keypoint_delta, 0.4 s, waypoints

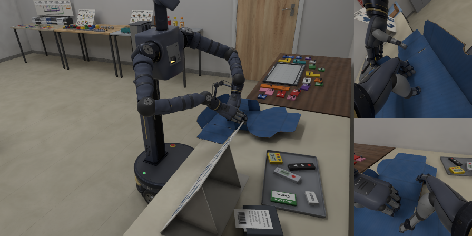R 266 732 1318, 31 81 50, 86 -1 -51, 96, tips 15 -26 115, 21 119 115, 5 123 116, -14 124 111, -28 117 92. L 270 785 1417, 0 100 0, 43 0 90, 41, tips 15 -19 125, 21 -74 126, 4 -74 125, -12 -75 121, -28 -77 110. Base. Camera 1543, -3 48 88, 100 6 0

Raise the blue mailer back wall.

R458488525498498500499500501t500500500i500499500m498496501r502494503l500500500 L501514503491501485504500512t498496499i500500500r500500500l500500500 B500500500
